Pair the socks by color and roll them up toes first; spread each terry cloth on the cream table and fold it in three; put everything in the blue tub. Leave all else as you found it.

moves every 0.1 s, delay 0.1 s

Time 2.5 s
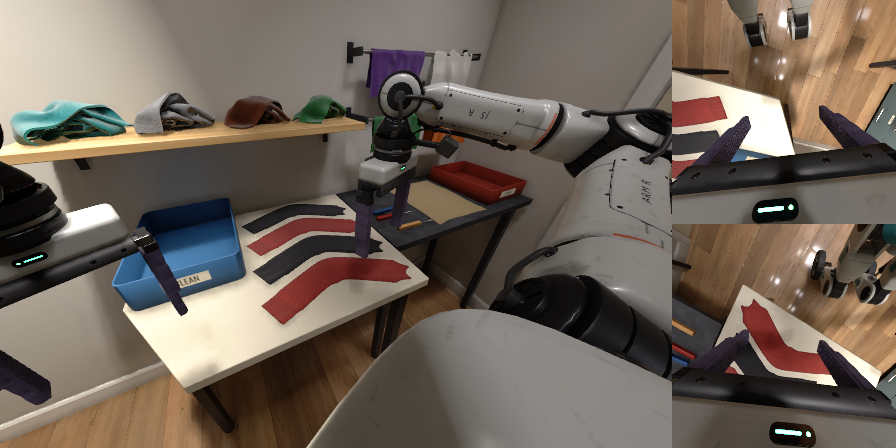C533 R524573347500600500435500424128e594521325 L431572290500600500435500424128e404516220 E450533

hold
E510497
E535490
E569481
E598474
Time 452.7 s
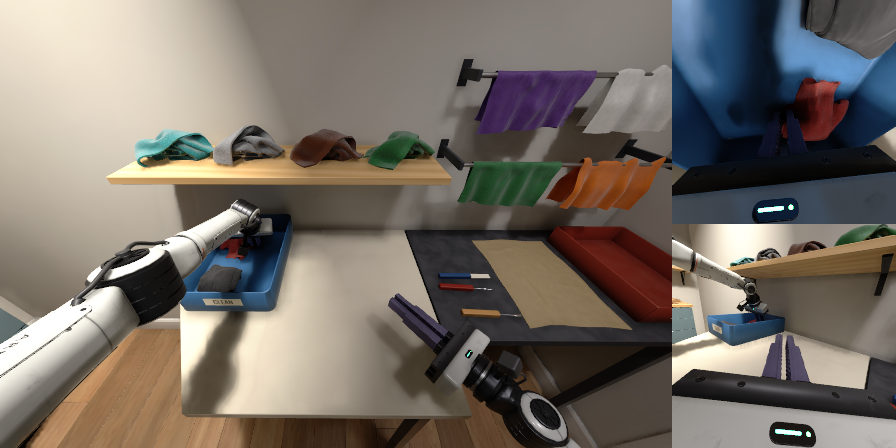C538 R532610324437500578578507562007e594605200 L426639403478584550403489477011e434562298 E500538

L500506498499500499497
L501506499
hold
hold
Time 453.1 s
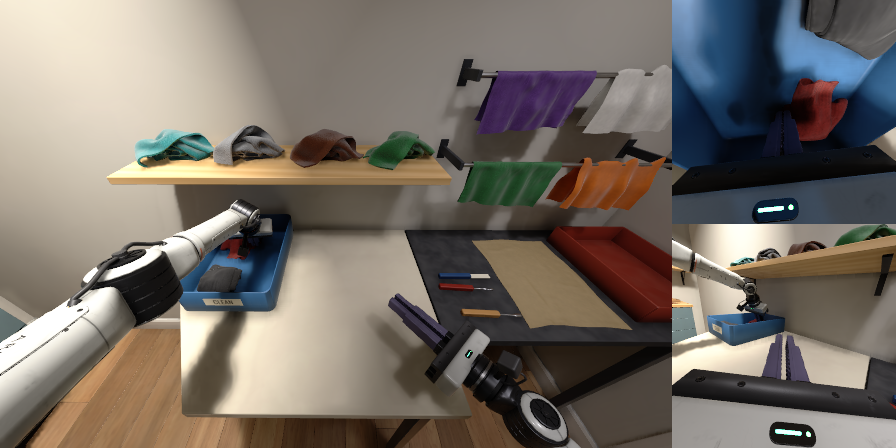C538 R532610324437500578578507562007e594605200 L426639404478584550403489477002e434562298 E500538

L501507498
L501507499499500499508
hold
L501506498
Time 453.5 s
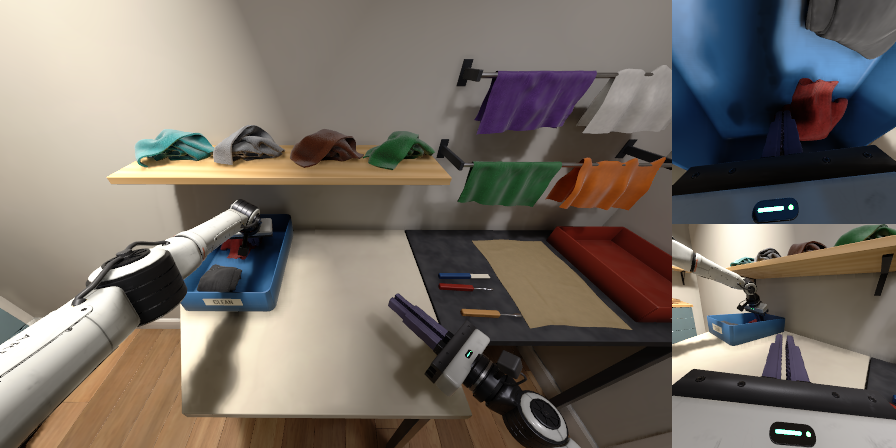C538 R532610324437500578578507562007e594605200 L426639404478584550403489477002e435562298 E500538

hold
L500507498
hold
hold
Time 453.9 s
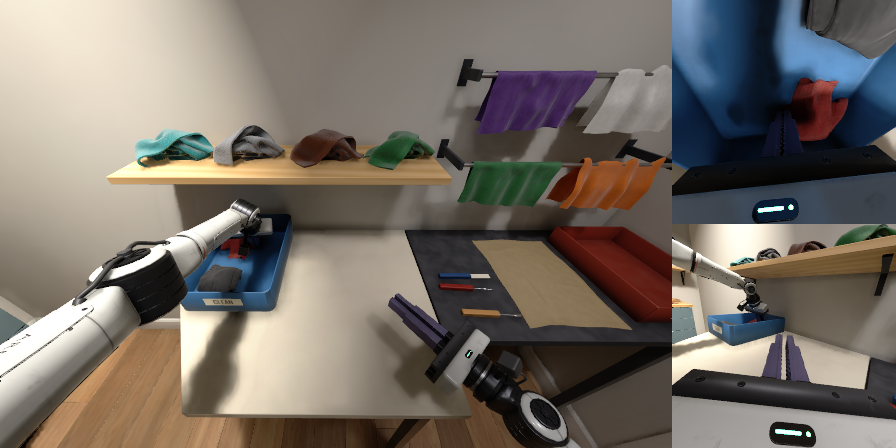C538 R532610324437500578578507562007e594605200 L426639404479584550403489477003e435562298 E500538

hold
hold
L501507498499500499492
hold
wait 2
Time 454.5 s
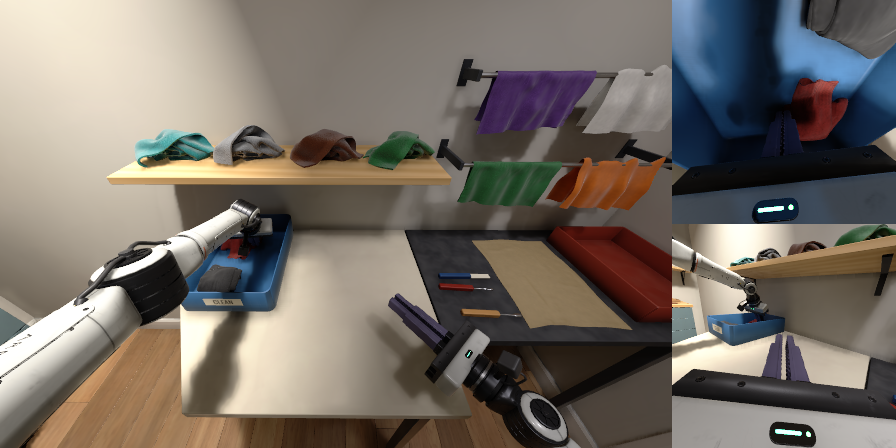C538 R532610324437500578578507562007e594605200 L426639404479584550403489477002e435562298 E500538

hold
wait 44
L500505497499501499512
L500504497
L500503496
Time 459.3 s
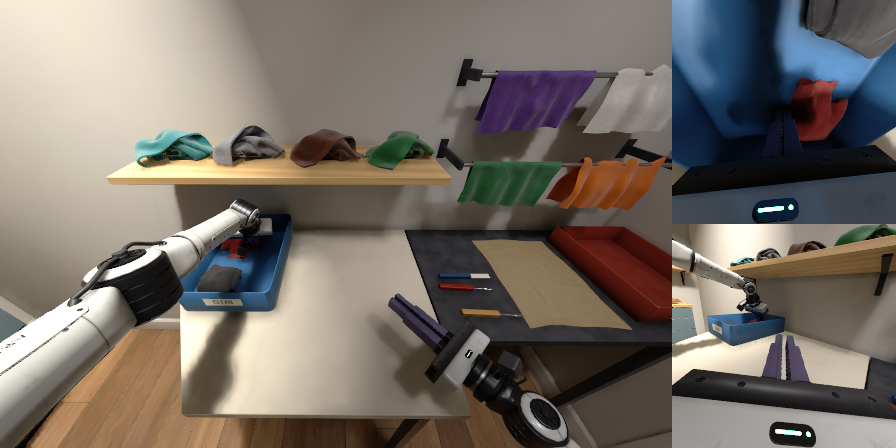C538 R532610324437500578578507562007e594605199 L426639403479584550403489478004e433562298 E500538

L500501496
hold
hold
hold
